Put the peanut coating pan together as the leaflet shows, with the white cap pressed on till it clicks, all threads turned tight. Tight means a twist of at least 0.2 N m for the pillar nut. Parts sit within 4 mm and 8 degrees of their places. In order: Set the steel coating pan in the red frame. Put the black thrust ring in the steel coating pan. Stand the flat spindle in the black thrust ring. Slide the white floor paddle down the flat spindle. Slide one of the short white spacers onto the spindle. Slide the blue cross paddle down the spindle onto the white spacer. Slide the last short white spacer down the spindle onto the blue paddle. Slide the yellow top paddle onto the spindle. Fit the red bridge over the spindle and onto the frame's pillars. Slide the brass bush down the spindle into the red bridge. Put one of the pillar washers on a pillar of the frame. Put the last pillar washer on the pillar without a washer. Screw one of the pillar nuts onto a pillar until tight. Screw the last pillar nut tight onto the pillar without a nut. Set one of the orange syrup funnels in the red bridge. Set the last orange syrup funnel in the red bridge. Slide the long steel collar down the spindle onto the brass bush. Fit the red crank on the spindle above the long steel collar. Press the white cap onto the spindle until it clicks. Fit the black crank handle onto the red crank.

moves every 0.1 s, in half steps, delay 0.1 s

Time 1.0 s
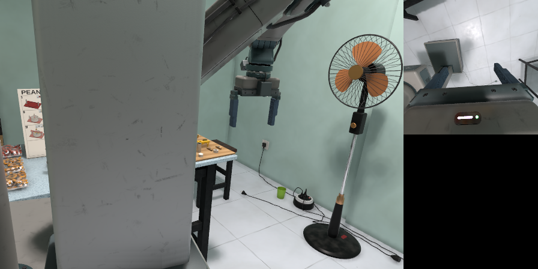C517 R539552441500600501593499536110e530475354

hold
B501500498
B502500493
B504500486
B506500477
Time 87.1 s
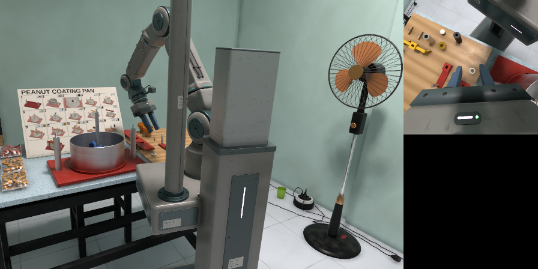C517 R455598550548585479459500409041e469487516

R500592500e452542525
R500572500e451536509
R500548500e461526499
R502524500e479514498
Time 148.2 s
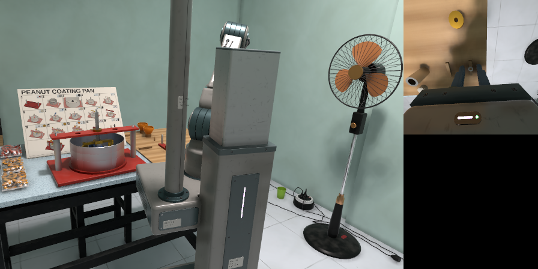C517 R530620590500600501583499556028e531491536

R500500500500500500472
hold
hold
hold
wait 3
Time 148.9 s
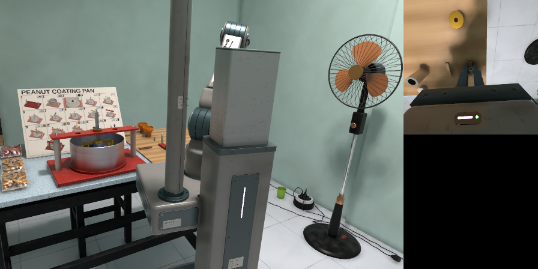C517 R530620590500600501583499556011e531491536

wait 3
R500484500
R498464498
R483442495
R460432491
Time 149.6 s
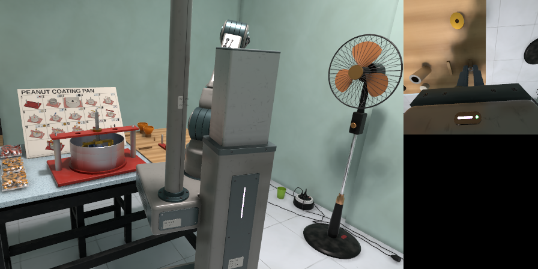C517 R529613589500600502583499556011e529488531

R424440483
R394456476
R379466472
R377466473
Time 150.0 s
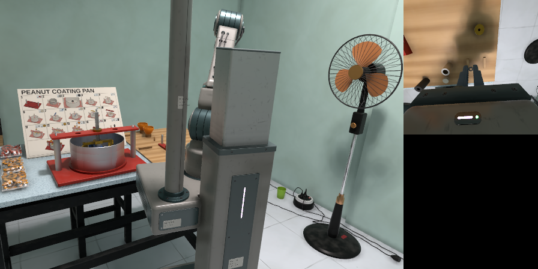C517 R512603586501600502583499556011e518481523

R379464472500498500500
R379464472
R379466472
R379466472
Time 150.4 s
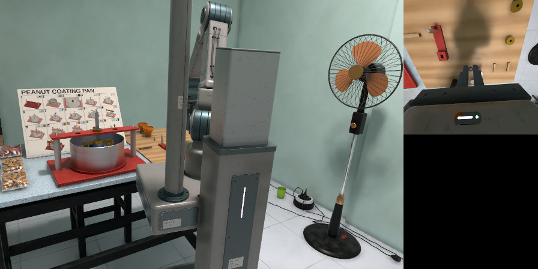C517 R486596579501600502582498557011e508477517

R381464468
R382464466
R384464462e472498491
R385462457
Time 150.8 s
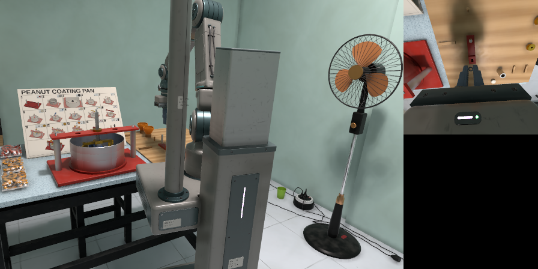C517 R460588572500600502582499557011e500476514

R390462450
R391462444
R394462437
R399460434498498500500
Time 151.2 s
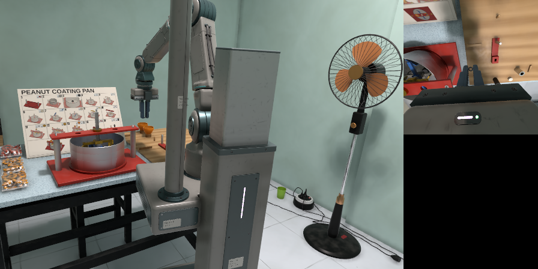C517 R436580560500600502582499557011e493476511

R402460428
R405462423
R409462419
R412460416
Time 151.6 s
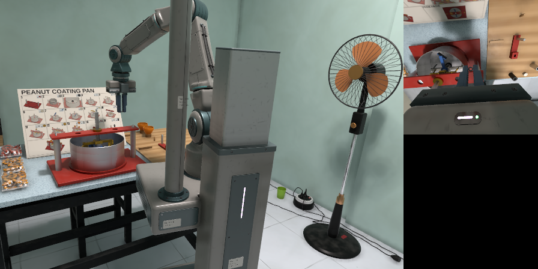C517 R415571544500600501582500558011e486477508

R417460411
R421462408
R421462406
R421462406
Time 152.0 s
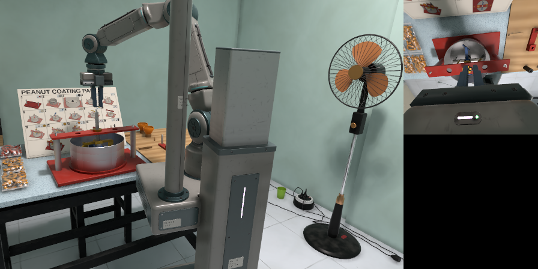C517 R395561522499600501582500558011e478478504

R421470406
R423484410500498502500
R431518421
R445552432e441532502
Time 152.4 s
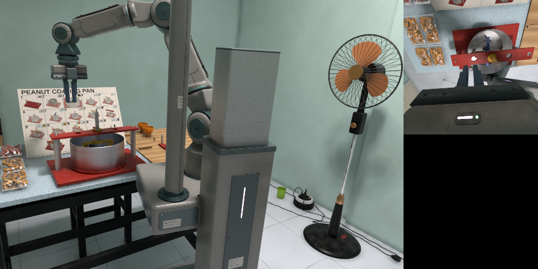C517 R381558505499600501581500558011e466483502

R464580458
R484586480
R497572494
R500550500
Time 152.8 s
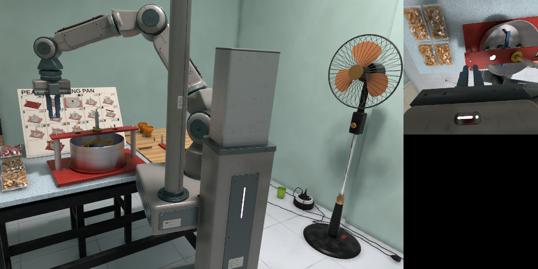C517 R374576496499600500581501558011e458488503

R500524500
hold
hold
hold
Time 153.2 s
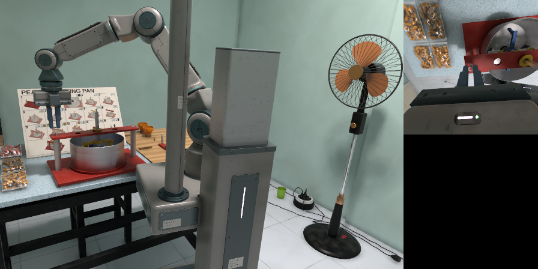C517 R374579496498600500581501558011e457489504

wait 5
R502510502
R502520502
R502522502
R500518500
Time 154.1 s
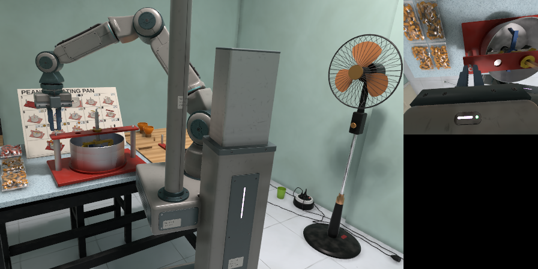C517 R374582497499600500581501558011e456490504

R500514500
R500512500
hold
R500504502
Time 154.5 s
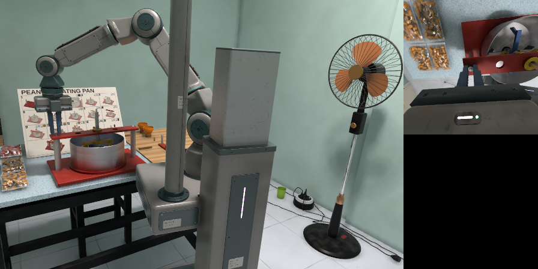C517 R374584496499600500581501558011e455490504

hold
hold
R500500502500500500514
hold
hold
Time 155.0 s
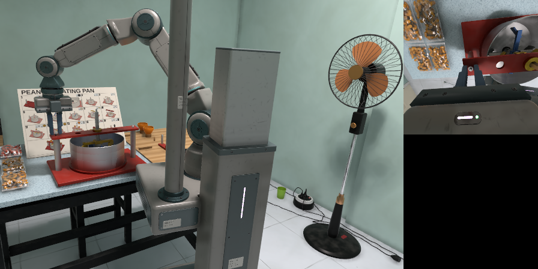C517 R374585497499600500581501558025e455490504

hold
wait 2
R500484500
R502468502
R513456516500498500500
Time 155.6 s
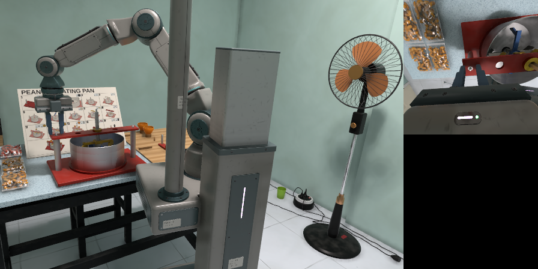C517 R374582497498600500581501558025e456489504

R529458536500494500500
R550480564500488500500
R566504586500484500503
R574516595500484500500
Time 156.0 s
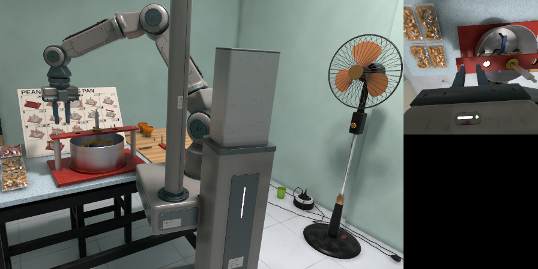C517 R384577510498600501576501564028e466485507

R575518594500484498500
R575518594500484498500e550490532
R574518597500484500500e548494532
R576518596500482500500e548494528
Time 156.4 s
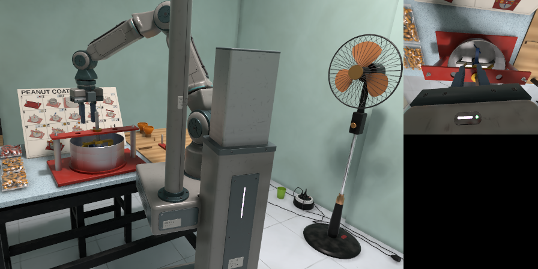C517 R398580528499600500569500572028e477482514

R577518594500482500504e543496525
R581518591502484500500e543496525
R585518589502484500500e543498525
R588518584500482498500
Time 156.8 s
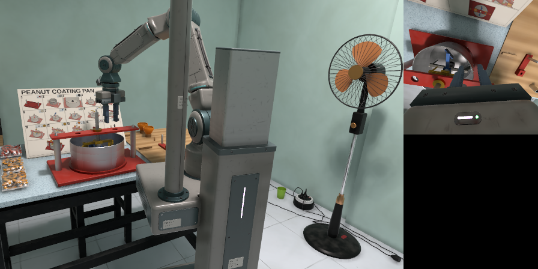C517 R415584548499600501559500580032e487481519

R590520582500482498500
R591520579500484500500
R594518575502484500503
R598518572502482500500
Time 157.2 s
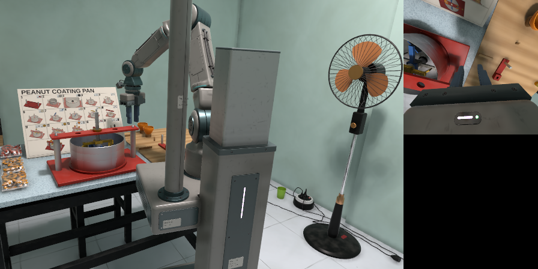C517 R434589566499600501549500587033e496482524

R599518568500482500500
R603518565500484500500
R606518561500484500503
R607518556500484500500
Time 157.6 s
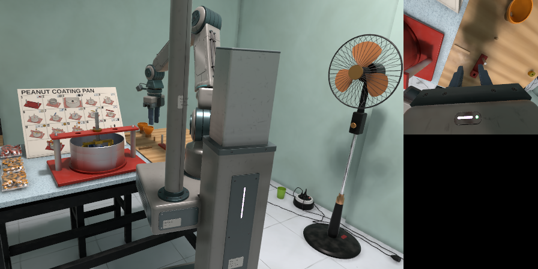C517 R459593582499600501535499594038e506483528

R609518554502484498500e556514517
R609518552502484498500e558516518
R611518552500484500500e556516517
R610518550500484500500e554518517
